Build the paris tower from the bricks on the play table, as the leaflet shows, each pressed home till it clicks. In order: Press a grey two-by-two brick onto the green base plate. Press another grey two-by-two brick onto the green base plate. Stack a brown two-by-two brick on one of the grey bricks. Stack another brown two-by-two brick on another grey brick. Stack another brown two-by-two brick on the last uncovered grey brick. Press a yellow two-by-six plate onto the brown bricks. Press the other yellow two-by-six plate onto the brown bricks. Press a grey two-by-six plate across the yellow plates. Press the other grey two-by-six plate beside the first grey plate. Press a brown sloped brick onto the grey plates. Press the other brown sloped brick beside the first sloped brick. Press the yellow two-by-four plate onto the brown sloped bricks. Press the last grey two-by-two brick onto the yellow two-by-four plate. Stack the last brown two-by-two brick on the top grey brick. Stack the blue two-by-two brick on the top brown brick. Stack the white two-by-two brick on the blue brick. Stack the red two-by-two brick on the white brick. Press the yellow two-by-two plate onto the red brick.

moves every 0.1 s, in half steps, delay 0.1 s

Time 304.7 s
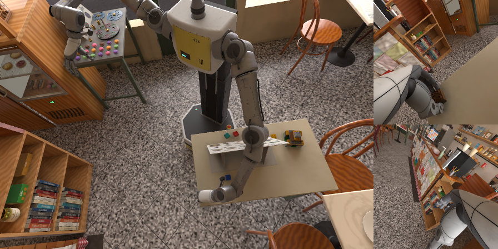C562 R342678436500600500443500418104t509490633i525612635m506613635r489613631e370627543 L492812288500600500600500502030t515473634i525427635m507427635r489456571e556711343

Lt501488497i500505499m500505498r500500498
Lt503474492i499510497m500510496r500500497
Lt503467489i498515496m500515494r500500497
L501494502t503470490i498516495r500500497
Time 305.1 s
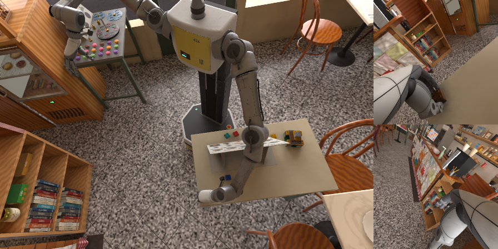C562 R342678436500600500443500418104t509490633i525612635m506613635r489613631e370627543 L492812288500600500600500502026t515470633i526428635m507428635r489456569e556711343

L501480502t503470490i498517495m499517494r500500497
L504462502t503470489m499517493r500500497
L515446506500504500500t503470489r500500497
L533438510500512500500t503469488r500499497
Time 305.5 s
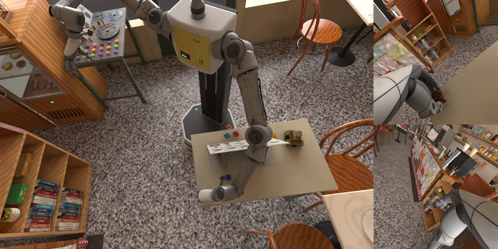C562 R342678436500600500443500418104t509490633i525612635m506613635r489613631e370627543 L493805288500600500600500501026t515470634i526429635m508429635r489456565e562705341

L562448519500520500500t503469488r500499497
L589466528501524502500t503469488r500499497
L602480533501526502500t503469489
L605486533503528500500t503470489r500499498
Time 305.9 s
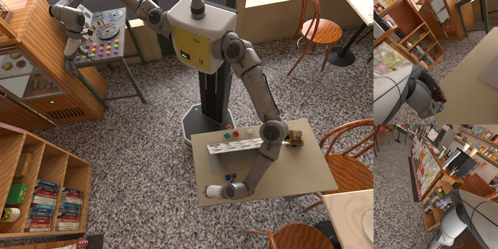C562 R342678436500600500443500418104t509490633i525612635m506613635r489613631e370627543 L510796293500600499599500484026t515470634i526429635m508428635r489455562e576696342

L604488532503530500500t503469489
L604490532502528499500t503469488r500498499
L605492533502528499500t503469488
L605490533503528500500t503469489
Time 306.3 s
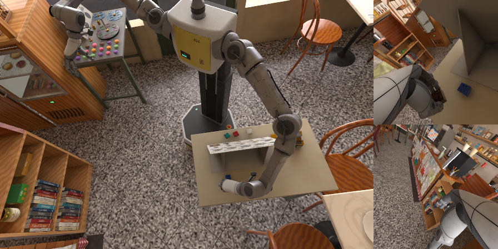C562 R342678436500600500443500418104t509490633i525612635m506613635r489613631e370627543 L532794300500600499593500464026t515470634i526429635m508429635r489453560e588691346

L605488533503528500500t503469489
L605490533502528499500t503469489
L605490533502528499500t503469488e529478516
L605490533502528499500t503469488e526478515
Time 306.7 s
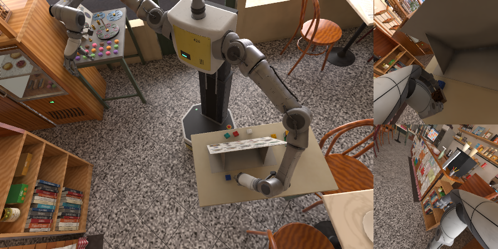C562 R343678436500600500443500418104t509490633i525612635m506613635r489613631e370627543 L554792307500600499584500446026t515470634i526429635m508429635r489453560e596686350

L605490533502528499500t503469488e524484512
L605490533502528499500t503469489
L604488535502528499500t503469489
L602488533500528500500t503469489
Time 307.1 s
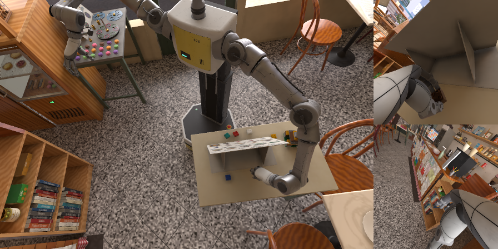C562 R342678436500600500443500418104t509490633i525612635m506613635r489613631e370627543 L577790313500600499571500429026t515470634i526429635m508429635r489453560e603682353

L605490533500528500500t503469488
L605490533502528499500t503469488
L602488533502528499500t503469488
L601488534500528497500t503469489
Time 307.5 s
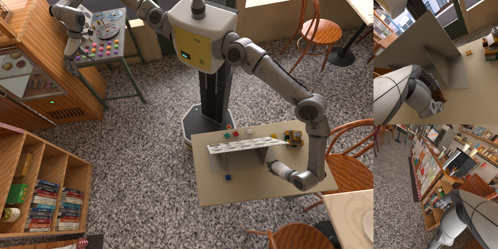C562 R343678436500600500443500418104t509490633i525612635m506613635r489613631e369627543 L599788320499600499555500416026t515470634i526429635m508429635r489453560e607680357

L600488537500528497500t503469489
L597486542502528499500t503469489
L591482554502526499500t503469488
L581480567500526500500t503469488
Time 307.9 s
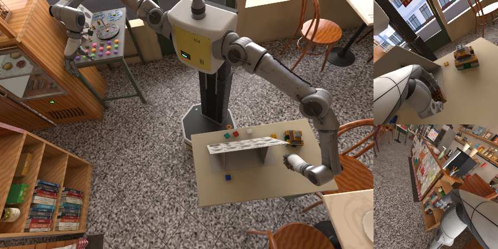C562 R343678436500600500443500418104t509490633i525612635m506613635r489613631e369627543 L620785329499600500536500407026t515470634i526429635m508429635r489453560e612676361

L567476579499528498500t503469488i498515495
L553472590500528497500t503469489
L541470597502528499500t503469489
L531468602500526500500t503469488
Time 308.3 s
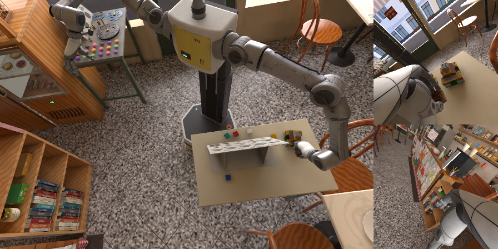C562 R343678436500600500443500418104t509490633i525612635m506613635r489613631e369627543 L633780347500600500516499401026t515470634i526429635m508429635r489453560e619661368

L527470602500526500500t504469488
L525472599503526500500t504469488
L523480590503524500500t504469488
L521490577501520502500t504469488
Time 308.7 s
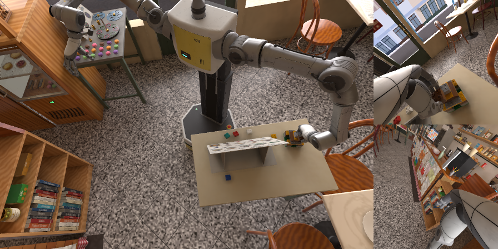C562 R342678436500600500443500418104t509490633i525612635m506613635r489613631e369628543 L638775368500600499496499400026t515470634i526429635m508429635r489453560e620647372

L515508554501512502500t504469488
L507522530500506500500t504469489
L502524513t504469489m498516494
L501516504t504469488
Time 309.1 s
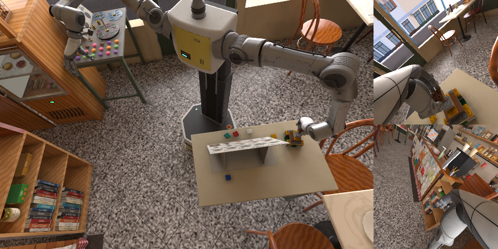C562 R342678436500600500443500418104t509490633i525612635m506613635r489613631e369628543 L640778375500600499490499401026t515470634i526429635m507429635r489453560e621648373

Lt504469488
L500500503t504469488
Lt504469488
Lt504469488
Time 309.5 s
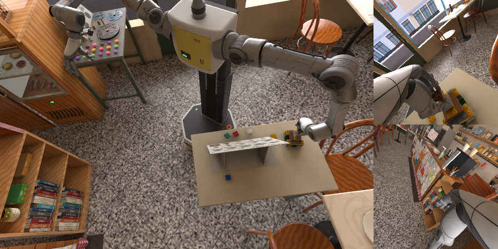C562 R342678436500600500443500418104t509490633i525612635m506613635r489613631e369628543 L640779376500600499490499401026t515470634i526429635m506429635r489453560e621649373

L501500502t504469488
L502508499t504469488
L500518497t504469488
L499520498502500499500t504469488
L498518501t504469488
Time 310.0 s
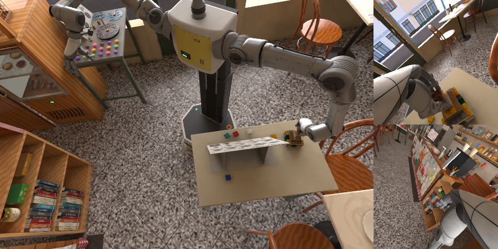C562 R342678436500600500443500418104t509490633i525612635m506613635r489613631e369628543 L640782375500600500490500400026t515470634i526429635m506429635r489453560e621652372

L501514502t504469488
L500510503t504469488
L500504503t504469489
L501502502t503469489
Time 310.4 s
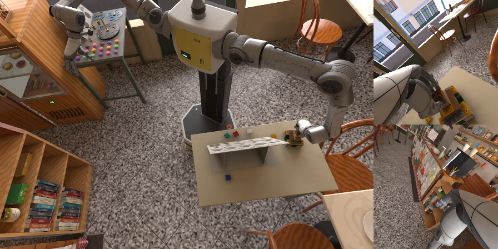C562 R343678436500600500443500418104t509490633i525612635m506613635r489613631e369628543 L640785375500600500490500400026t515470634i526429635m506429635r489453560e621655372

L500502503t503469489
L501502504t503469489
L498502504t503469488
L497500500t503469488
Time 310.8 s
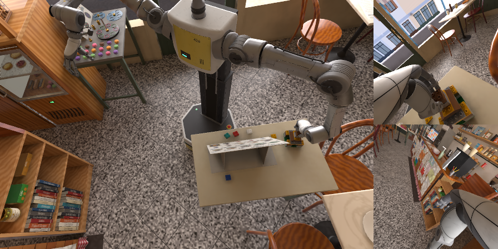C562 R342678436500600500443500418104t509490633i525612635m506613635r489613631e369628543 L640785375500600500490500400026t515471634i526429635m506429635r489453560e621655372

L499500498t503469488
L502500496t503469488
L504500499t503469488
L505500504t503469488
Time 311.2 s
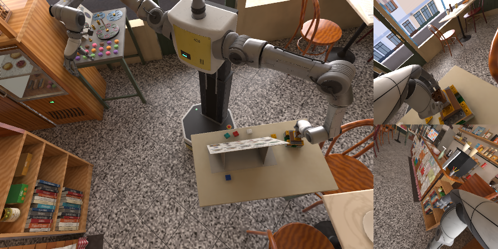C562 R342678436500600500443500418104t509490633i525612635m506613635r489613631e369628543 L640785374500600500490500400026t515470634i526429635m506429635r489453560e621655372

Lt503469488
L500502503t503469488
L498506504t503469488
L498510504t503469489
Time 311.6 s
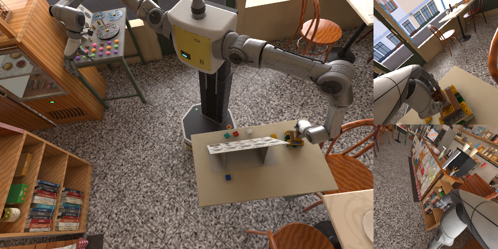C562 R342678436500600500443500418104t509490633i525612635m506613635r489613631e369627543 L641785375500600500490500400026t515470634i526429635m506429635r489453560e621655372

L500514503t503469488
L498516501t503469488
Lt503469488
Lt503469489m500515494
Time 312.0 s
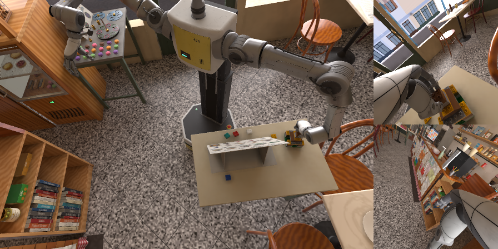C562 R342678436500600500443500418104t509490633i525612635m506613635r489613631e369627543 L641786375501600500490500400026t515471633i526429635m506429635r489453560e622656372

Lt503469489
Lt503469489
Lt502476493i498511497m499511496
L500504503t501492498i499504499m499504499
L500500503t500501500i500499500m499500500
L498500501m500499500
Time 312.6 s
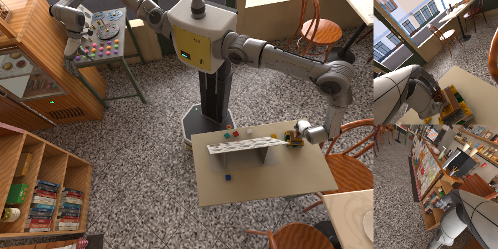C562 R342678436500600500443500418104t509490633i525612635m506613635r489613631e369628543 L641786375500600500490500400028t515472634i526428635m507429635r489453560e622656372

Li500499500
Lt500500499i500499500m500499500
Lt500502500i500497500m500497500
L500498503t499504500i500496500m500496500
L500496503i500497500
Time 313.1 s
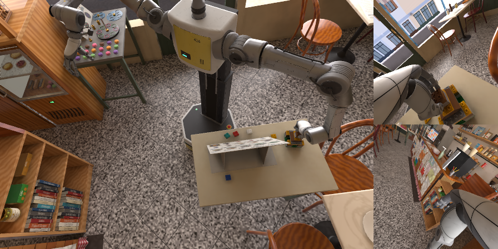C562 R342678436500600500443500418104t509490633i525612635m506613635r489613631e369628543 L640786375500600500490500400032t515474633i526426635m507426635r489453560e622656372

L500480503t499503500i500497500m500497500r500502504
L500464500r500501505
L496450485500504500500r500501506
L489446466500510500500m500499500r500501506
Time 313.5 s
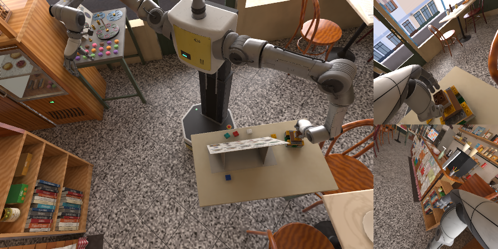C562 R343678436500600500443500418104t509490633i525612635m506613635r489613631e369628543 L640781374500600500490500401039t514477633i526422635m507422635r489454564e621650372

L482458436500518500500
L475478411500522500500r500502504
L474492399501524502500
L473498398500526500500r500501502
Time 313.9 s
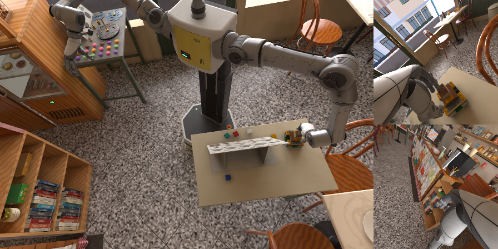C562 R342678436500600500443500418104t509490633i525612635m506613635r489613631e369628543 L636774359500600500476500403040t514478633i526422635m507421635r489456570e619649370

L468498401500526500500e482532469
L459498406500526500500e478532467
L444498412499526498500
L431498425499526498500
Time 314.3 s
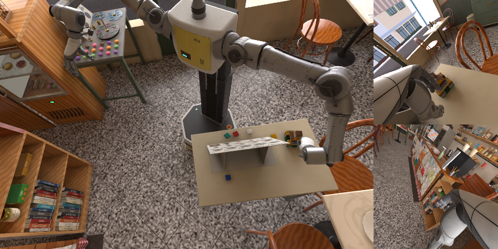C562 R343678436500600500443500418104t509490633i525612635m506613635r489613631e369628543 L628773337499600501458500409040t514478633i526422635m507421635r489457571e615656363

L417496440497526500500
L408498454499526498500
L402498466499524498500
L398500474500524500500
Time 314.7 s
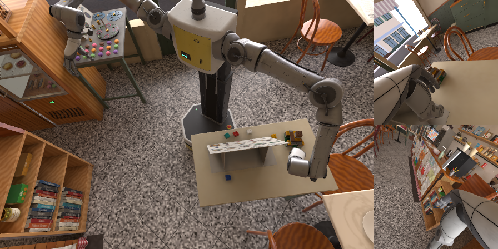C562 R343678436500600500443500418104t509490633i525612635m506613635r489613631e369628543 L610773325500600500441500419040t514478633i526422635m507421635r489457571e609661357

L396498478500526500500
L397498480500526500500
L396498481500524500500
L396498481500524500500
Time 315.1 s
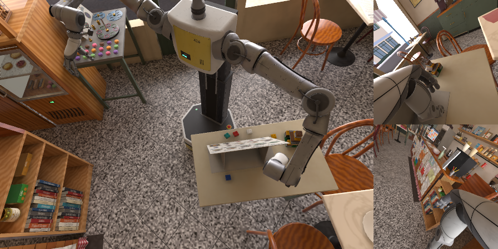C562 R342678436500600500443500418104t509490633i525612635m506613635r489613631e369628543 L587773320500600500426500432040t514478633i526422635m507421635r489457571e602666351

L397498480500526500500
L397498480500526500500
L397498480500526500500
L398498481498524501500
